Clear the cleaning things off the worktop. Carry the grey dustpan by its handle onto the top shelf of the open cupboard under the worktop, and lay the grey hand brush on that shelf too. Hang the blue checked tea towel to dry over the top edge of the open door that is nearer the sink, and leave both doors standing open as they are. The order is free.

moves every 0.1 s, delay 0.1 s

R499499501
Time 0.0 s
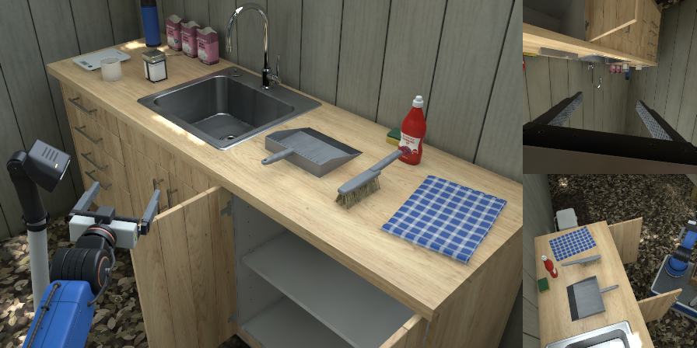C533 R423676499508507599401489509128

R500500502500500501500
R502500505500501503500
R505501509500503506500
R509502513500505510496
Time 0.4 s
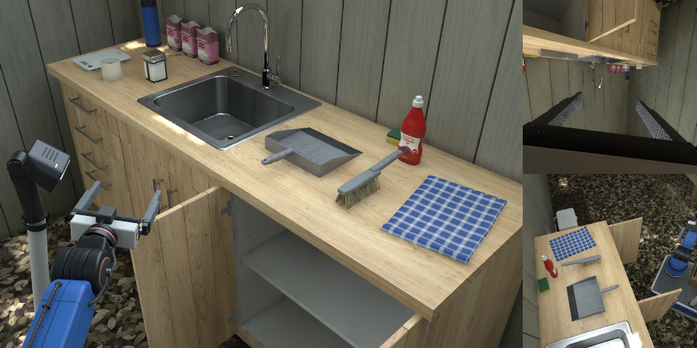C533 R424676500509507599402485510128

R514503518500507516500
R518504523501508520493
R521505527501509523500
R523507529502510525491
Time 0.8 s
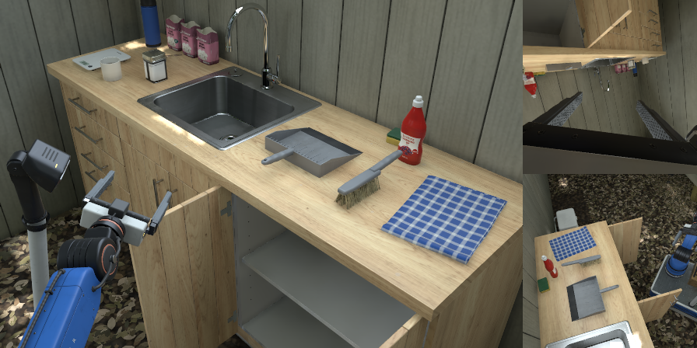C533 R431678508517510598410460519121

R525507530502511526500
R525507530502511527497
R525506530502511527500
R525507530503510527500
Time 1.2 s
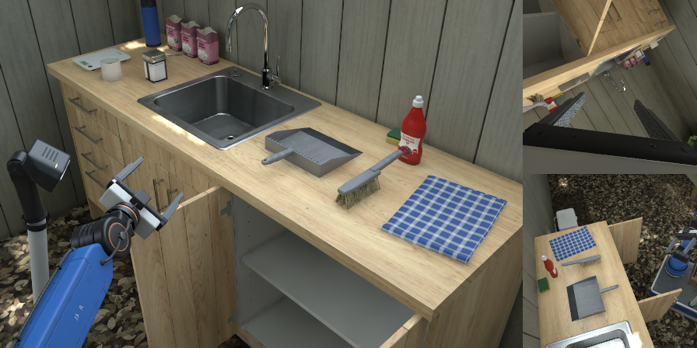C533 R440682520526515595435430529116

R525507530502510527500
R525507529502511527495
R524508530502511527500
R524508530502511526500
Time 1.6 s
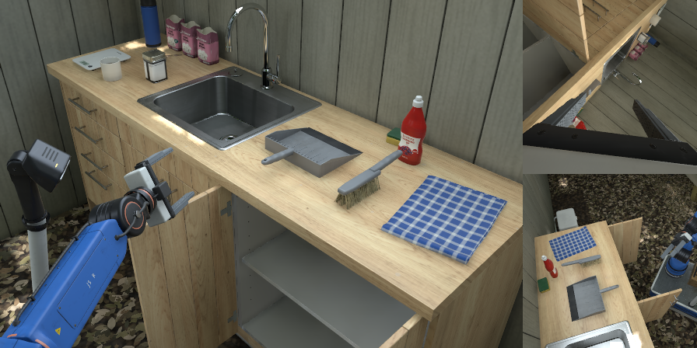C533 R449685530532522592465412533111

R524508530502510526500
R523507529502510526495
R523507529504511526500
R524507530505513525500
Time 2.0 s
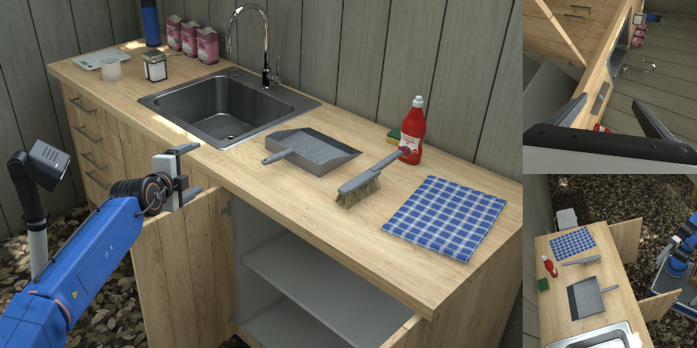C533 R460689543535533588509406532106

R524507530506514524500
R523505529507514522495
R521505526508514519500
R519504524509514517500
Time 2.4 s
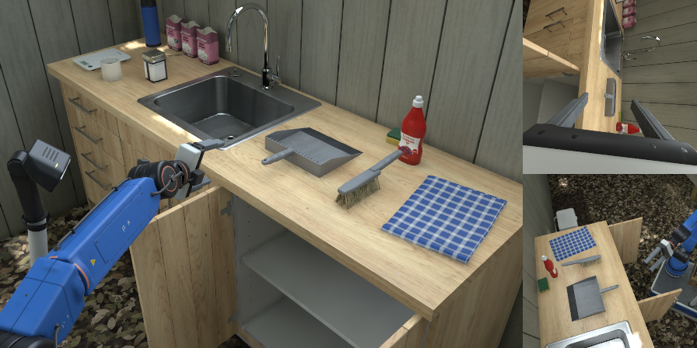C533 R469691554540536584543411518101

R519504524509514516500
R520504524509515517496
R522505525510516518500
R523506527511517519497
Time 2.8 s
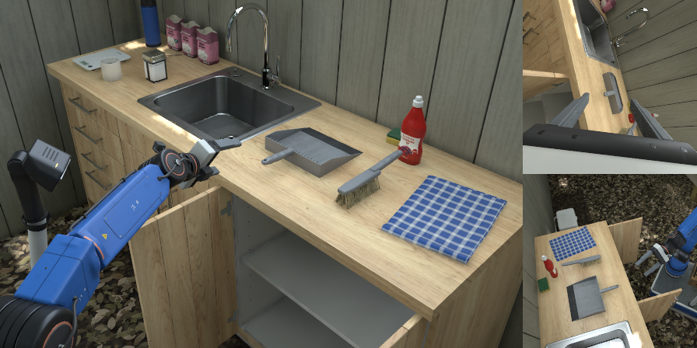C533 R478694564548537579564423496097

R523506528511518520500
R523506528511518520500
R523506527511518520500
R524506528511518520495
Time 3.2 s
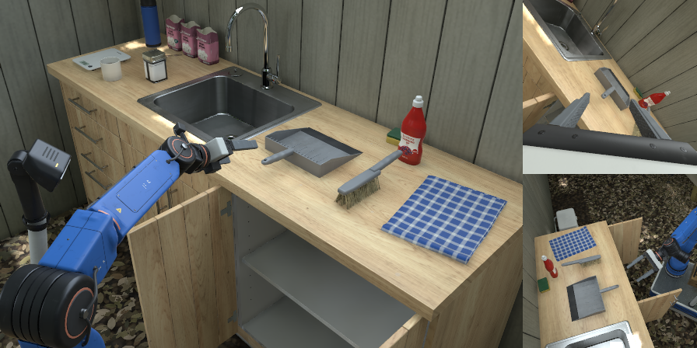C533 R487697575557540572578446468094

R523506528511517520500
R522506528511517520500
R521506526510517520500
R521506525510517519496
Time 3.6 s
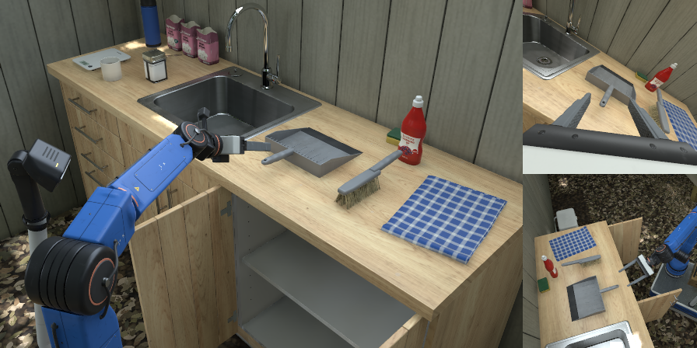C533 R496700584561545565579472446089

R518505522509514516500
R514504518507511513500
R509501512505508509500
R506500508504506506500
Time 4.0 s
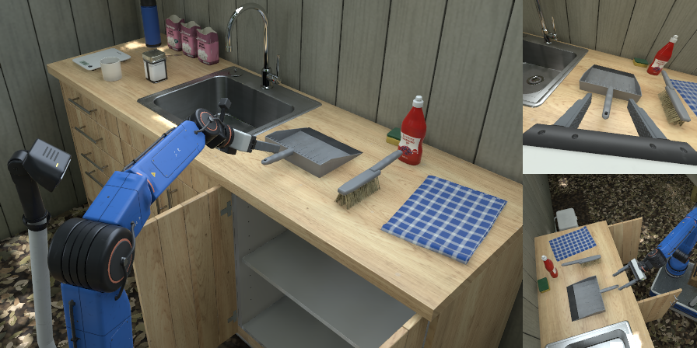C533 R503703593561552559571495430085

R503499504
R501499502501501501500
hold
hold
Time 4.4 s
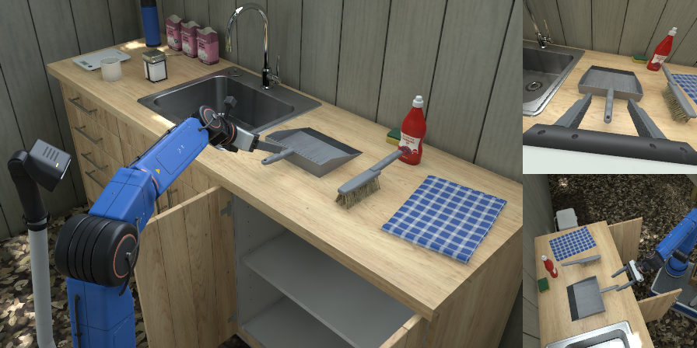C533 R504703595562553558568500427085

hold
hold
hold
R498496498
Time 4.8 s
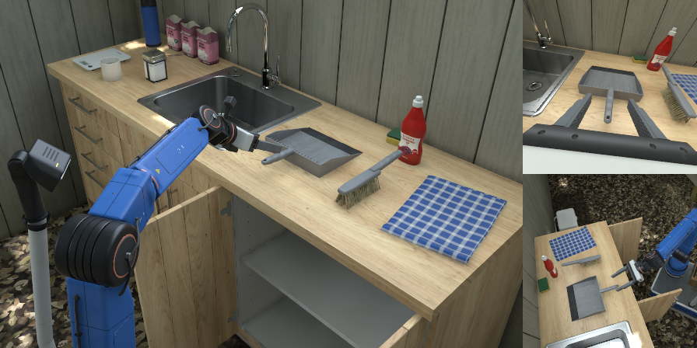C533 R504703595562553558569500427085

hold
hold
hold
R501501501
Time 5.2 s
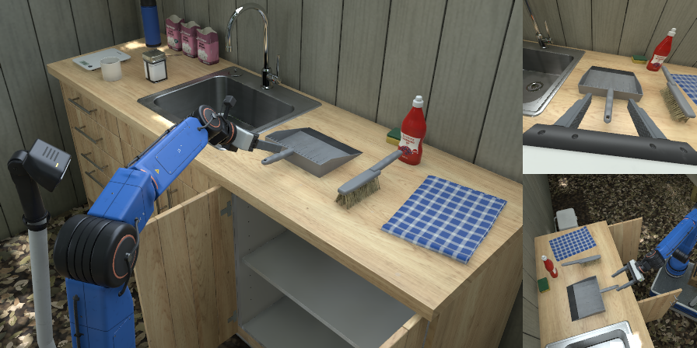C533 R504702594562553558569500427085

R504506503
R509514507
R513521510500501500500
R516527513
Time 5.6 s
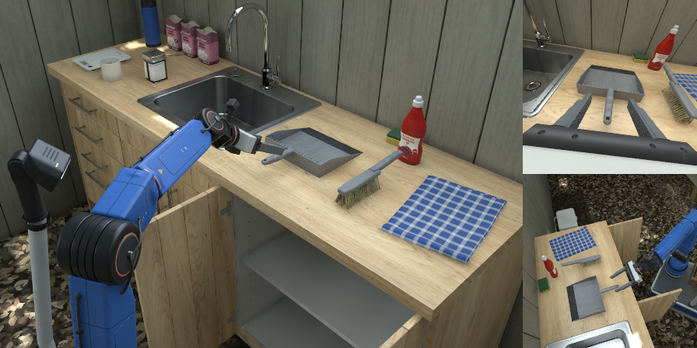C533 R508708597562553558568500427085

R517530514
R515528512
R512525510
R508518507
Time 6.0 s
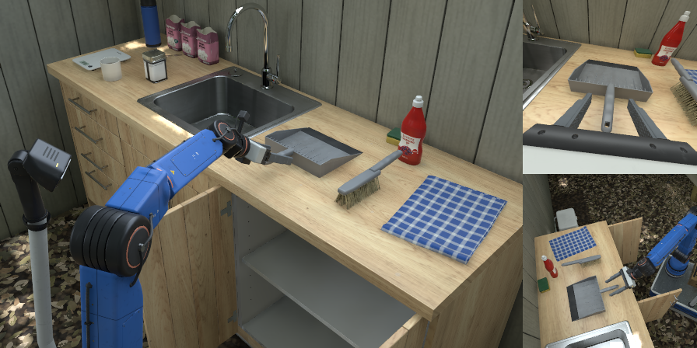C533 R514720602562553558568500427085

R504512504
R501504501
hold
hold
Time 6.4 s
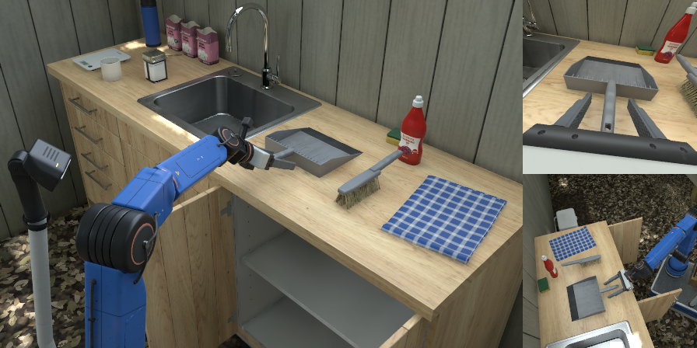C533 R515724603562553558568500427085

R499498499500500500460
R499498499500500500460
R499498499500500500460
hold
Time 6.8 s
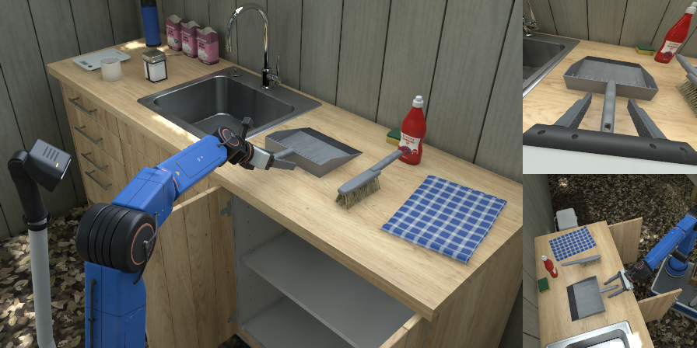C533 R515724603562553558568500427073

R499497500500500500460
R499497500500500500460
R499498499500500500460
R499498499500500500460
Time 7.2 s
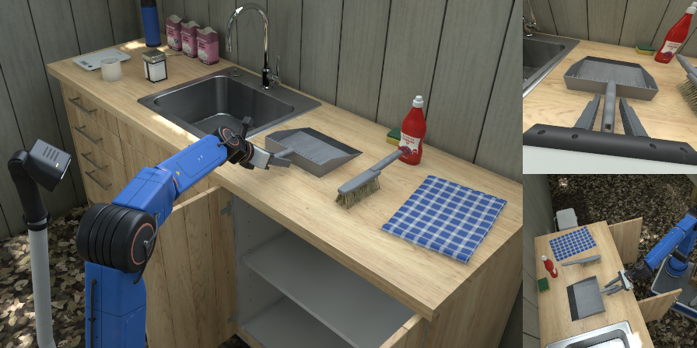C533 R515724603562553557568500427024

R499498499500500500476
hold
R499497499
R498495498
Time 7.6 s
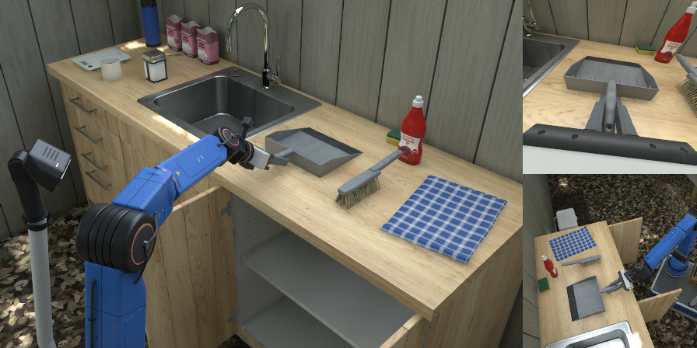C533 R515724603562553558568500427021

R497491498
R496484496
R495477495
R494473494
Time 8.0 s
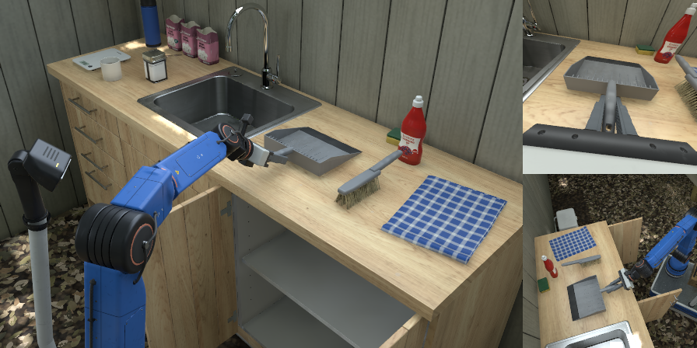C533 R514719602561555557568500427021

R494474495502500498500
R496480496
R497485497
R498491498
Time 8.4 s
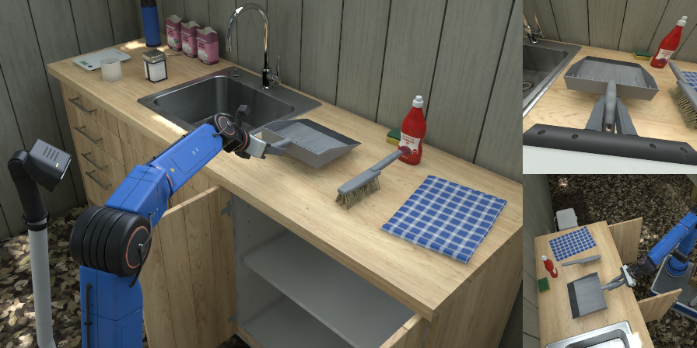C533 R513712601562554557568500427021

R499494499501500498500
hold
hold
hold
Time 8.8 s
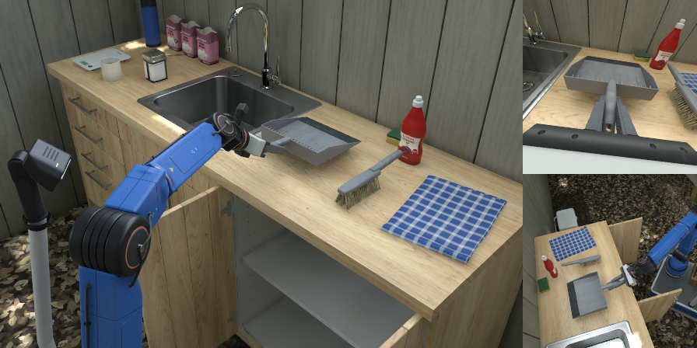C533 R513712601562553557568500427021

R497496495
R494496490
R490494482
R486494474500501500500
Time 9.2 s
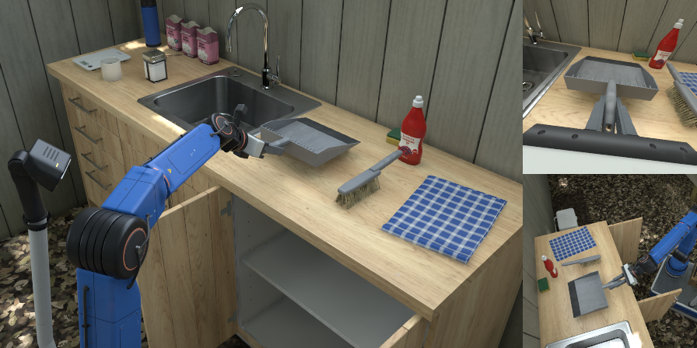C533 R511711598562553557568500427021

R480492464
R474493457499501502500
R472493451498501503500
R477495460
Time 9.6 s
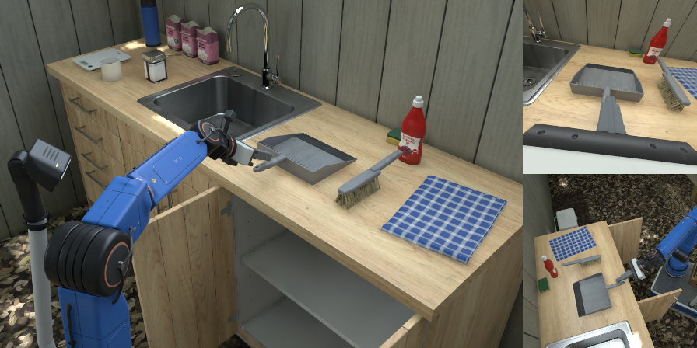C533 R502709582562554556567500426000

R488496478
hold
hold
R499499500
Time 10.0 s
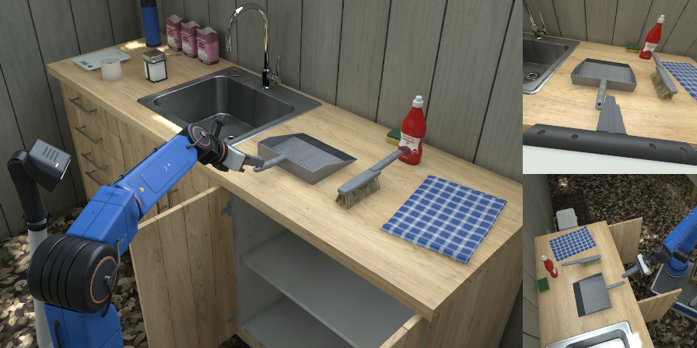C533 R499708576562555556567500425000

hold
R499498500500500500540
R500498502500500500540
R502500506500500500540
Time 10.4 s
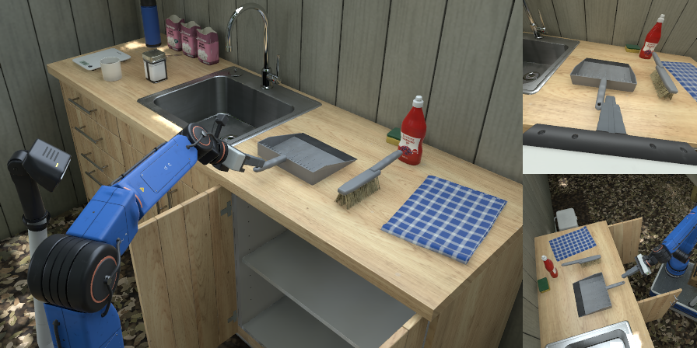C533 R499708576562555556567500425009

R506502512501500499540
R509504518501499499540
R512508524501499499535
R514512527501499499500
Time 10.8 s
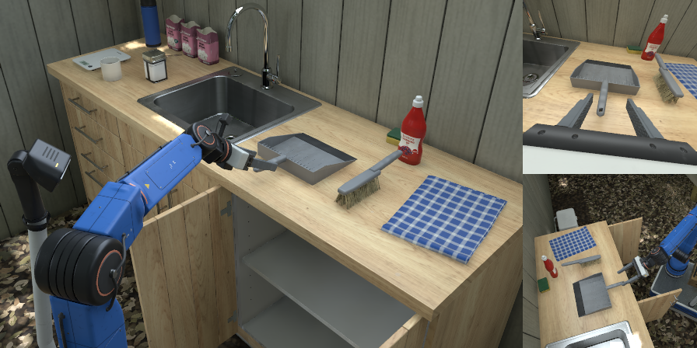C533 R503711583562555556567500426084

R514517526501499498500
R512519521
R509520515
R507520510
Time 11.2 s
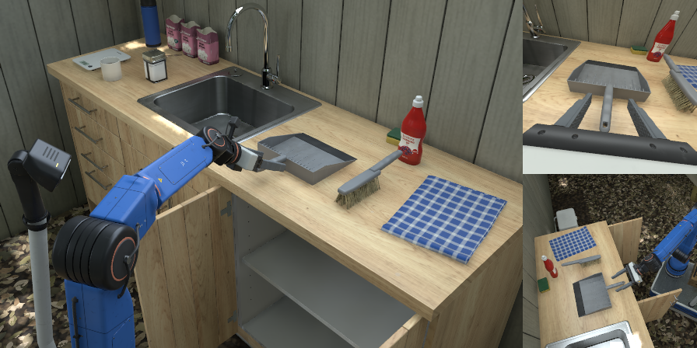C533 R508719592562553557568500426084

R505516506
R503510503
R501504501
hold
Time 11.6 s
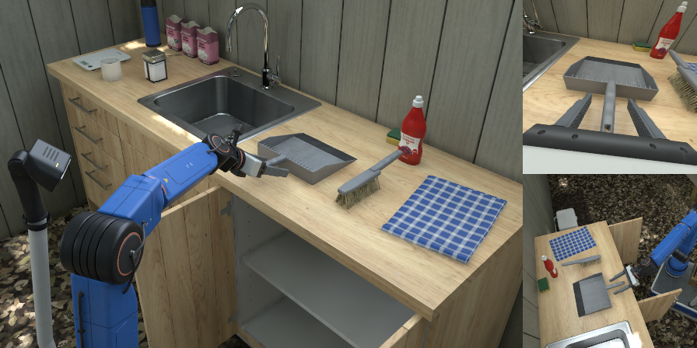C533 R510724594562553557568500427084

hold
R499497499500500500460
R499498499500500500460
R499498499500500500460
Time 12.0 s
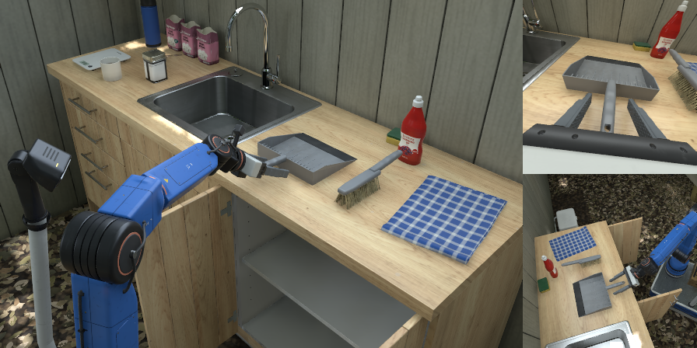C533 R510724594562553557568500427084

hold
R499497499500500500460
R499498499500500500460
R499498500500500500460
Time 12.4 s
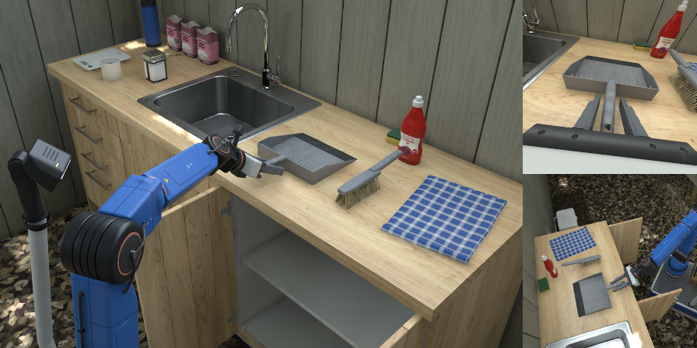C533 R510724594562553557568500427044

R499498500500500500460
R499498500500500500490
R499498499500500500490
R499498499500500500490
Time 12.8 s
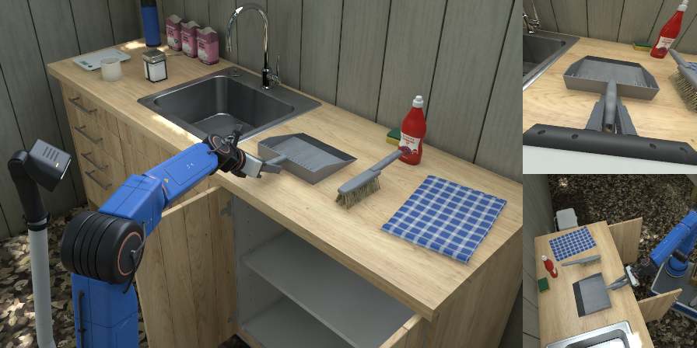C533 R510724594562553557568500427021

R499495499
R498492498
R497485497
R495479495
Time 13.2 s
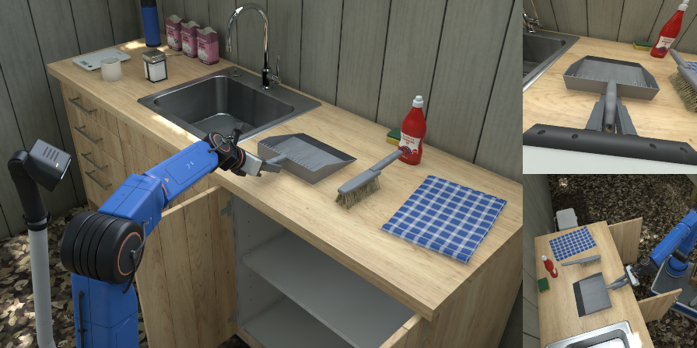C533 R509722594562555557568500427021

R494474494502500498500
R494473494
R495478496
R496484497
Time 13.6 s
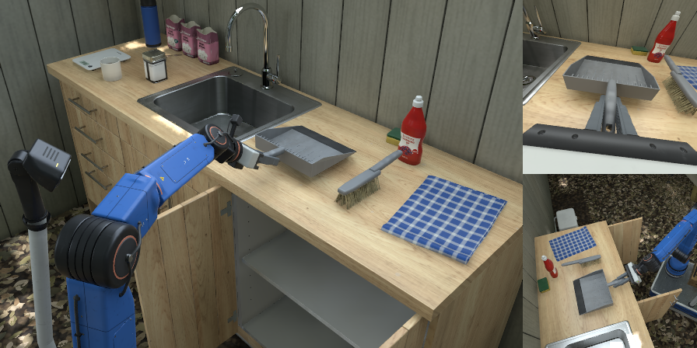C533 R507714592562554557568500427021

hold
R499494499
hold
hold
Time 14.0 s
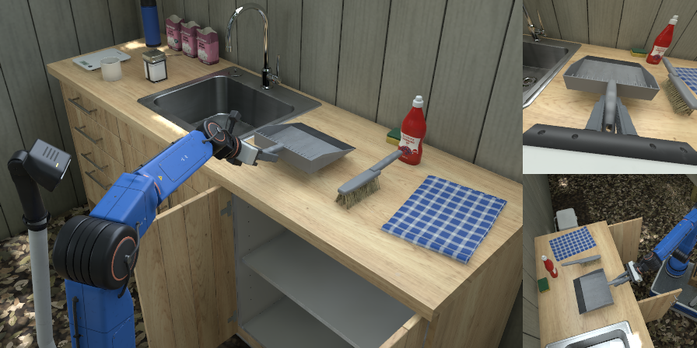C533 R507712591562554557568500427021

hold
R497497496
R494496491
R489494482
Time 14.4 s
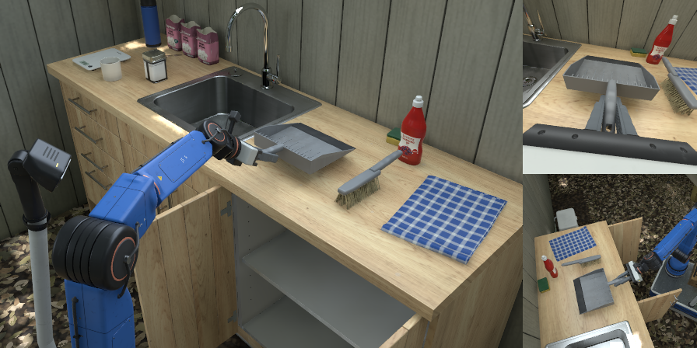C533 R506712590562553557568500427021

R485493474
R480492464500501500500
R476492456
R473490451499501501500
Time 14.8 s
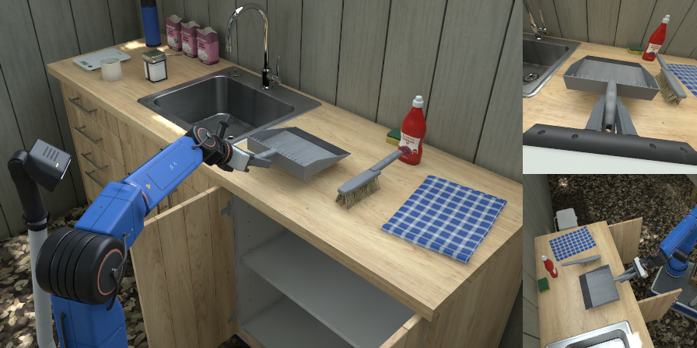C533 R499711577562554556567500426021

R471490449
R470490448499501501500
R471491448
R471491448499501501500
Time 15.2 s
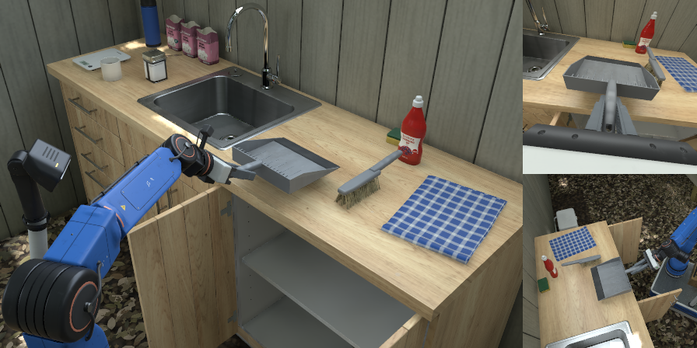C533 R488708557562556555566500425021

R471491448499501501500
R470491448499501501500
R470491449
R471491449499500501500
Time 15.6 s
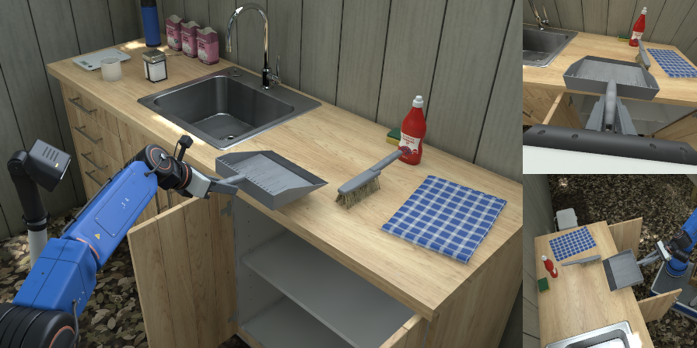C533 R477705538561558553565500424021

R471491449
R471493449499500501500
R471497449
R473505454499500501500
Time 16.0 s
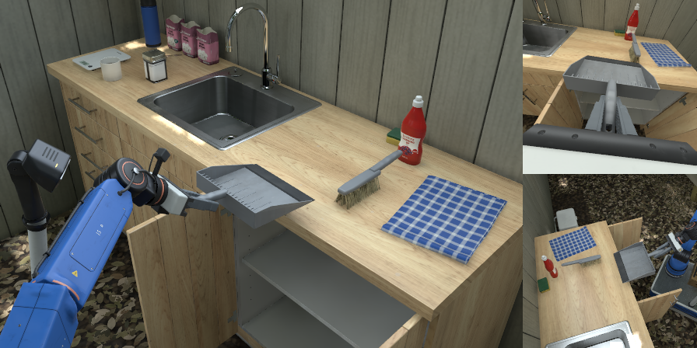C533 R465703515560560552565500424021

R476516460
R481530470
R486541478500500500500
R492550488
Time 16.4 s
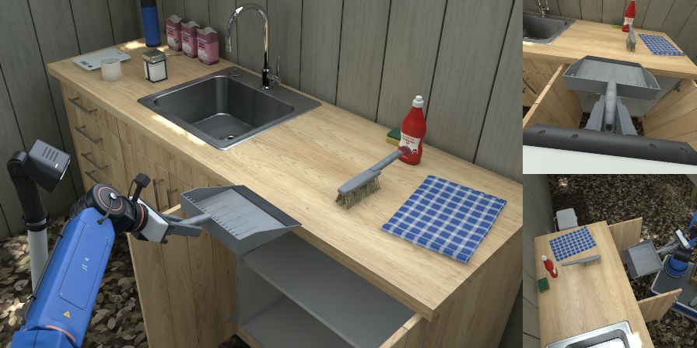C533 R457714502560561551565500424021

R496555496
R501556503
R505556508
R510554514
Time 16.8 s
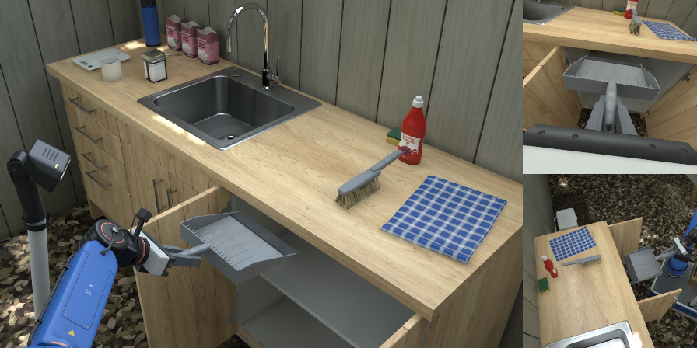C533 R457737502560562551565500424021

R514551520501500499500
R519546526501500498500
R523541531501500498500
R527536535501500498500
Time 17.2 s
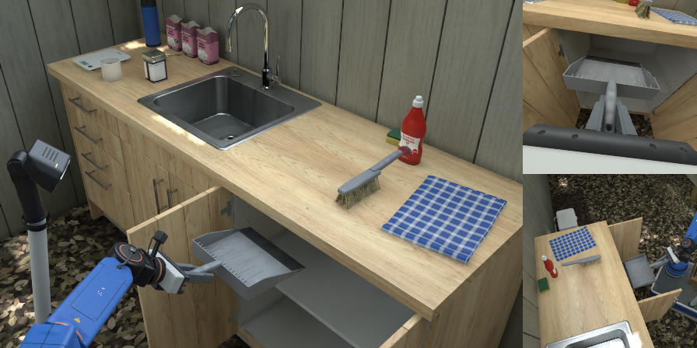C533 R465757511560561552566500425021

R529533538501500498500
R530531539502500498500
R530530540502499498500
R530530540502499497500
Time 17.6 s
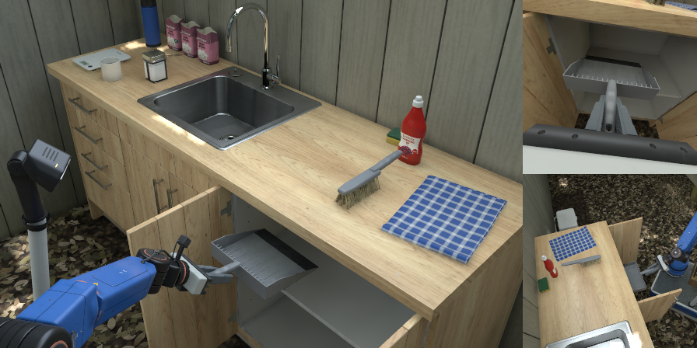C533 R477770526560559554566501425021

R530529541
R530529541502499498500
R531529541502498498500
R530529540502498497500
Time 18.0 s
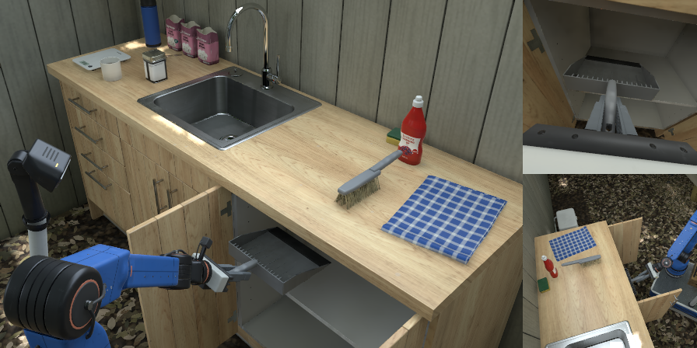C533 R487782539560557556568501426021

R530529540502499497500
R531527540502499497500
R532527540
R533525539502499498500
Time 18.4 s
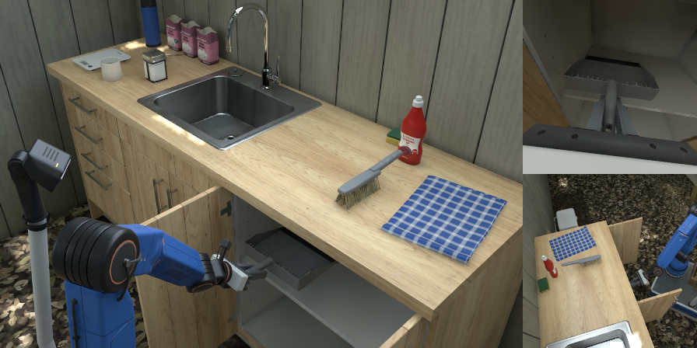C533 R501796557560555558570500428021

R533524538502499497500
R534521537
R535519537502500498500
R536517535502501498500
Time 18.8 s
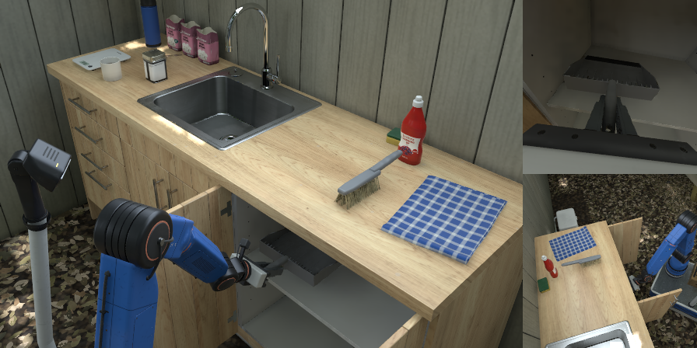C533 R515807571560554559570500429021

R536516533
R537514532502501498500
R537512530502501498500
R533508526502502498500
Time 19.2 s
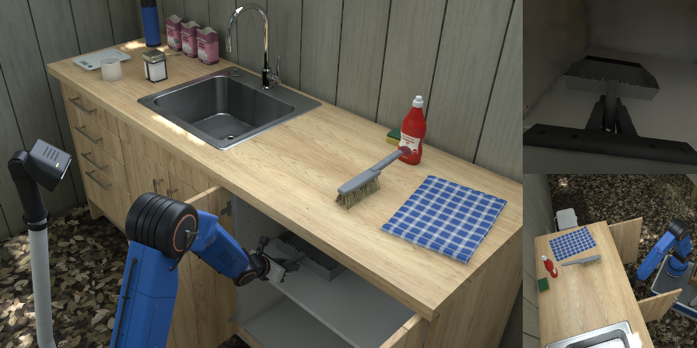C533 R529814583561553559570500428021

R528504521
R520501515
R512500509501501498500
R505497505
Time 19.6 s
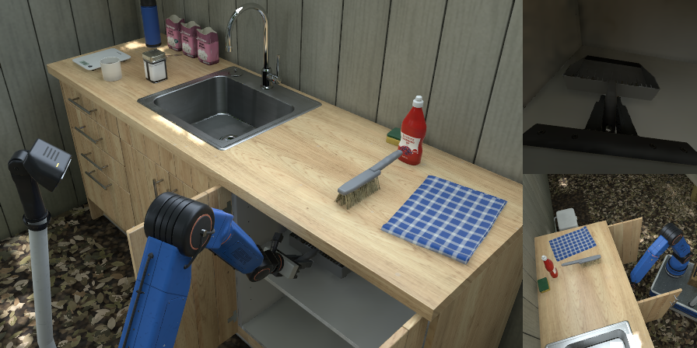C533 R537817590562553558569500427021

hold
hold
hold
hold
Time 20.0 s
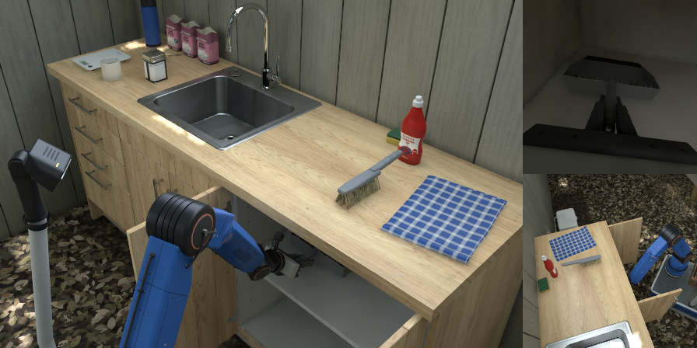C533 R538817590563553558568499427021

hold
R500496500
hold
R500496500
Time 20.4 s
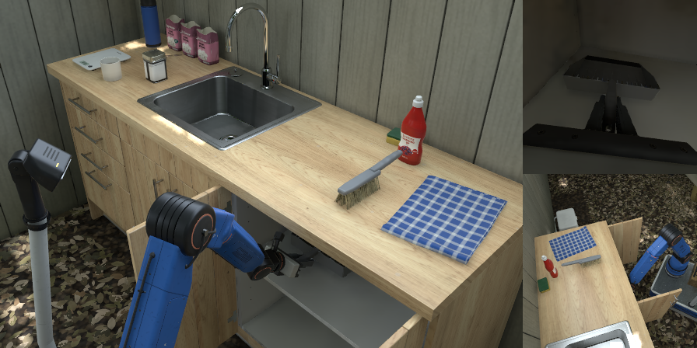C533 R538817590563553558568499427021

hold
hold
R500498500
R500500500
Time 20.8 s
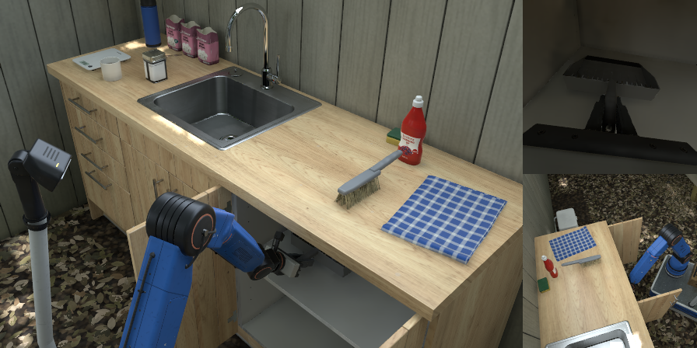C533 R539817591563552558568499427021

R500502499
R499503499
R499503499
R499503500
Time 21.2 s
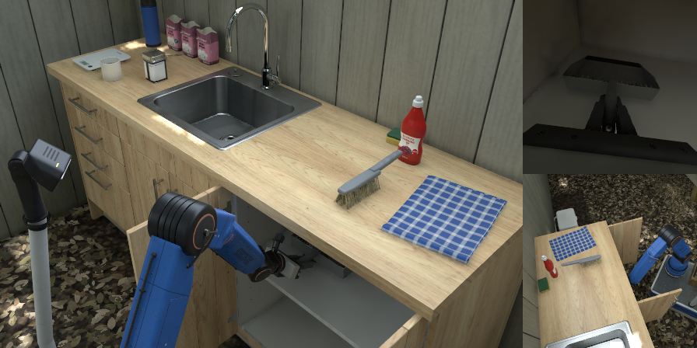C533 R539819590563552558568499427021

R499503500
R499503500
R499503499
R500503499
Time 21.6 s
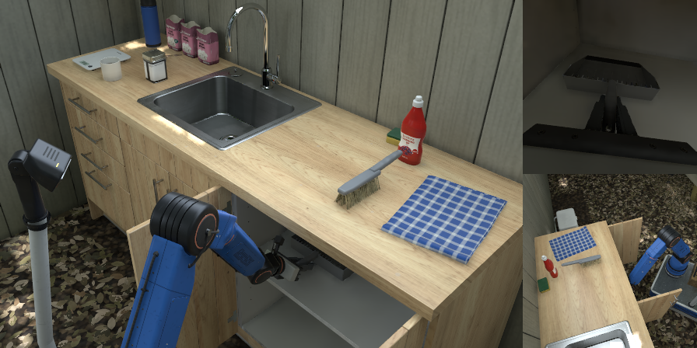C533 R538822591563552558568499427021

R500504499
R499497499501500499500
hold
R500497500499500501500
